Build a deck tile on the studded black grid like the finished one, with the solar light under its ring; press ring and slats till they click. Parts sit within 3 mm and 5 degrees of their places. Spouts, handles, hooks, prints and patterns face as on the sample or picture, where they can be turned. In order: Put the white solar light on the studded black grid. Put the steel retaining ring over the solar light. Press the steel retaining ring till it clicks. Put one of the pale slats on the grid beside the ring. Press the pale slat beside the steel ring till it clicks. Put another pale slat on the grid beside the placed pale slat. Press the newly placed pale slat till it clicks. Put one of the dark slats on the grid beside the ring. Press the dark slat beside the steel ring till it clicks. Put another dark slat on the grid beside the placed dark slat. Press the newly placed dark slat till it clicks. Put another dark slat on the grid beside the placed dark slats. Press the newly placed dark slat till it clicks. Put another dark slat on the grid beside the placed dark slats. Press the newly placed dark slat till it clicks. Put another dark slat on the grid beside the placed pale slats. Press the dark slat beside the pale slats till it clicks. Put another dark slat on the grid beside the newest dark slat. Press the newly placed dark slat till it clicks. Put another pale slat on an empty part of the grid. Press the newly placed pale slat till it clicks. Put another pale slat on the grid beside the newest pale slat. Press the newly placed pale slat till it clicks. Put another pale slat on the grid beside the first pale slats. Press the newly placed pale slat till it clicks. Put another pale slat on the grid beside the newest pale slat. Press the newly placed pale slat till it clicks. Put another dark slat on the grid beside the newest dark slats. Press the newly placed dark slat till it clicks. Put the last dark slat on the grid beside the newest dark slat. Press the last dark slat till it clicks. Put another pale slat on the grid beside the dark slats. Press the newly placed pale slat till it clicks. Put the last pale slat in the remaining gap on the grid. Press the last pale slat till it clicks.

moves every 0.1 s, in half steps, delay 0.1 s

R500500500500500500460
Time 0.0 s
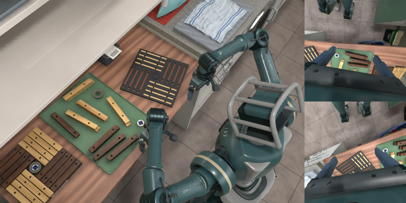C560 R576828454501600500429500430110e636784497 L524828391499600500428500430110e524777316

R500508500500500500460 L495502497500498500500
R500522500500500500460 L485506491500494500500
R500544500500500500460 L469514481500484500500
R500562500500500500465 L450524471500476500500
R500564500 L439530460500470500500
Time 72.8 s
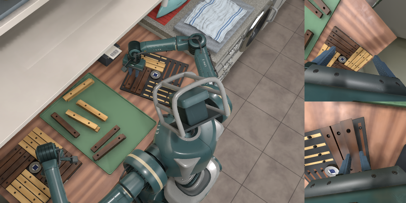C560 R502883512500600500406500534025e576815513 L428843361499600500482500402110e457820299

R500516500
R500514500
R500512500
hold
hold
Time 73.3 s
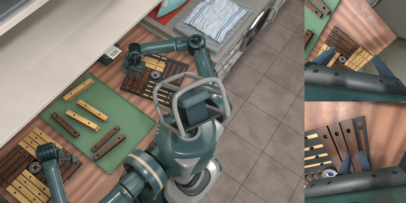C560 R502887512500600500406500534025e576817513 L428843361499600500482500402110e457820299

R500502500500500500510
R500502500500500500508
hold
hold
R500500500
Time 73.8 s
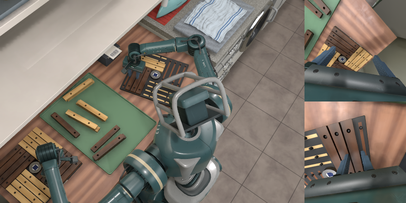C560 R502887512500600500406500534033e576817513 L428843361499600500482500402110e457820299

R500496500
R500494500500500500480
R500494500
hold
R500498500
R500500500
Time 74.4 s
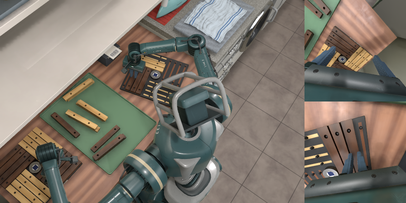C560 R502886512501600500406501534013e576816513 L428843361499600500482500402110e457820299

R500506500
R500514500
R500520500
R500526500
R500530500500500500500
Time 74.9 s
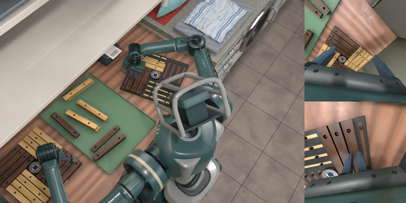C560 R502887512500600500406500534014e576817513 L429843361499600500482500402110e457820299

R500536500
hold
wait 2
R500522500
R499504497
R495480484499502502500e498480499
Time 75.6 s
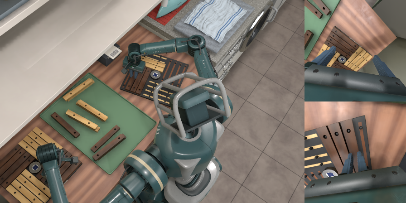C560 R502887512501600500406501534014e575817513 L429843360499600500482500402110e457820299

R489456462499504502528e490472497
R477458433502508501500
R469482410502510501500
R464496401500512500500
R464498399500512500500
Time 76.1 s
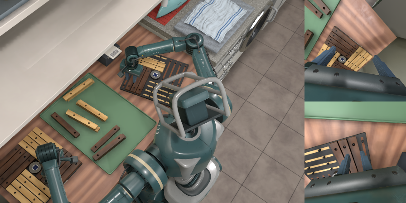C560 R498880500500600500408500539035e571813512 L428843361499600500482500402110e457820299

R464500399500512500500
R465502400500512500500
R465500400497512501500
R465500397499512502500e433494464
R465500397500512500500e430494458
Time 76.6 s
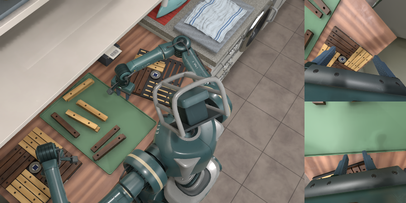C560 R489880473500600500413500549042e555812506 L428843361499600500482500402110e457820299

R464500399500512500500e432498454
R464500399497512501500e431500447
R464502399499510502500
R466502398500510500500
R465500400500512500500
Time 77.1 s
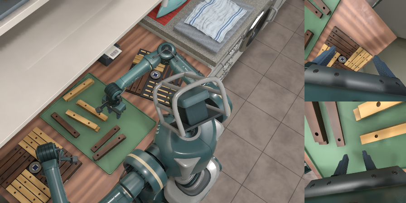C560 R479880446500600500419500558042e537811492 L429843361499600500482500402110e457820299

R466502402500512500500
R469504411499510502500
R479510437499508502500
R488516464
R493514487
